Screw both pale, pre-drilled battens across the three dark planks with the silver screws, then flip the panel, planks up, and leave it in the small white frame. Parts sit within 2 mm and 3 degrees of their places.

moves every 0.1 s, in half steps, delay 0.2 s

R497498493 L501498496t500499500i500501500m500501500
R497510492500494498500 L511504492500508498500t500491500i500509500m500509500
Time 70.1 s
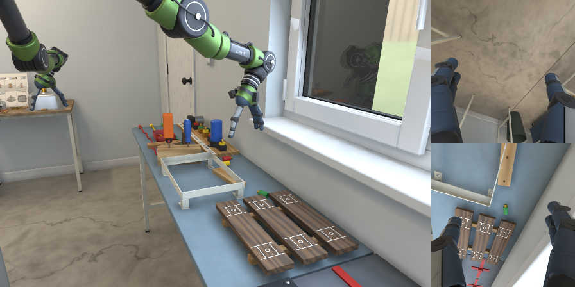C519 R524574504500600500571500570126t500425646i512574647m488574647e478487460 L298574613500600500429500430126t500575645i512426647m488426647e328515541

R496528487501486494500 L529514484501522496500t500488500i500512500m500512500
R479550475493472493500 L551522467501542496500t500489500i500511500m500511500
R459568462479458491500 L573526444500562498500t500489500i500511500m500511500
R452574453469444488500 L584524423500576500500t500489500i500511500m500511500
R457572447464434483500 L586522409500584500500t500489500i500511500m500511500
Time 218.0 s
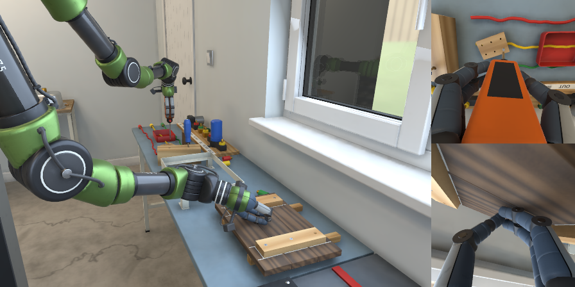C519 R532616432568565533432538563000t500494644i512502644m488505646e431551365 L441585617500600500475500597035t500527644i512474646m488474646e417526519

hold
hold
L499492496
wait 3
L496506497500498500500
L494514497
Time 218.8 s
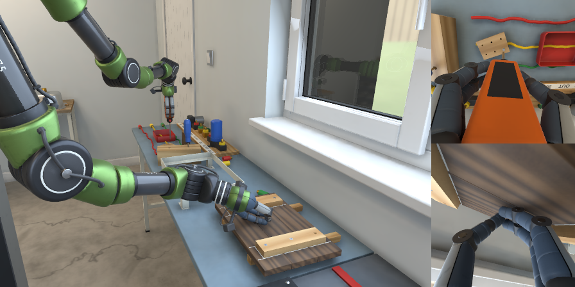C519 R532616432568565533432538563000t500494644i512502644m488505646e431551365 L441585617500600500475500597035t500527644i512474646m488474646e417527518

L494520497
L496520497
L498518498
L498516498
L498512498
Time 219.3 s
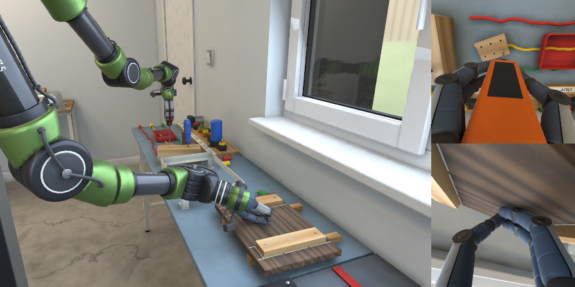C519 R532616432568565533432538563000t500494644i512502644m488505646e431551365 L441589617500600500474500597035t500527644i512474646m488474646e417526518

L499512496
hold
L499508496
L499492496
L499474494
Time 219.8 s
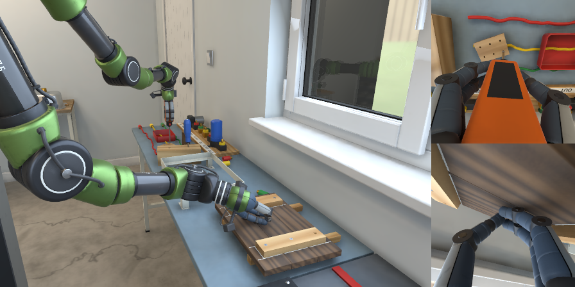C519 R532616432568565533432538563000t500494644i512502644m488505646e431550366 L441590617500600500474500597035t500527644i512474646m488474646e417526519

L499454496
L498440498502500498500
L499438496
L503442494
L520452487500504500500
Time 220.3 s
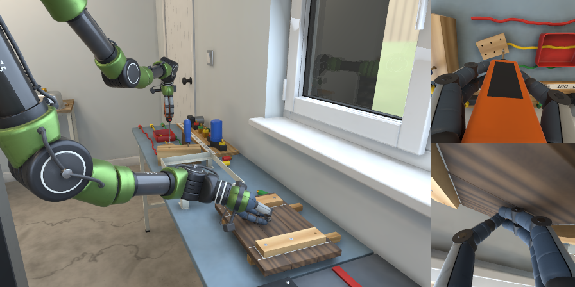C519 R532616432568565533432538563000t500494644i512502644m488505646e431551365 L441582617500600500474500597035t500527644i512474646m488474646e417527518

L542462474502510498500
L569470453504518499500
L592472434505522497500
L607474416505526497500
L611476403505528497500
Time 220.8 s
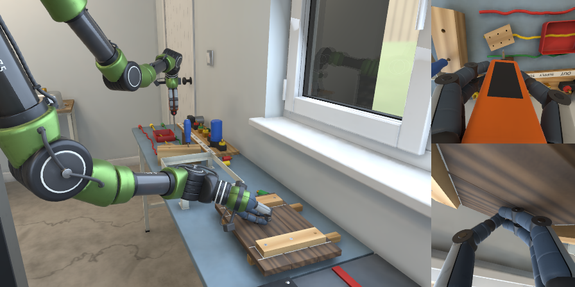C519 R532616432568565533432538563000t500494644i512502644m488505646e431551365 L452574610501600503483498599035t500527644i512474646m488474646e420530513

L610480393503530496500
L605480386503530496500
L598482379503528496500
L593482374500528498500
L587484371500528498500
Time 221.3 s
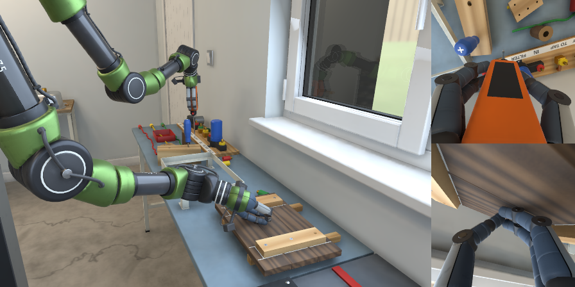C519 R532616432568565533432538563000t500494644i512502644m488505646e431551365 L477569586505600505506495600035t500527644i512474646m488474646e425538498

L581484368498528498500
L576488363498528500500
L570488361496528499500
L569490358496526501500
L565492356496526501500
